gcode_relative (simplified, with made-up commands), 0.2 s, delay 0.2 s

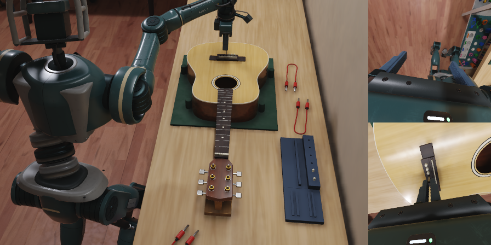R 557 -407 148, 0 0 -100, -98 -17 0, 6. L 308 281 344, 0 0 -100, 0 -100 0, 110. Base. Camera -1027 -720 1119, 73 23 -65, 28 -96 -2

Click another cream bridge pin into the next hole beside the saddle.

T1 G91 G1 X0.0 Y-0.2 Z-4.2 A0.0 B0.0 C0.0 S0.0
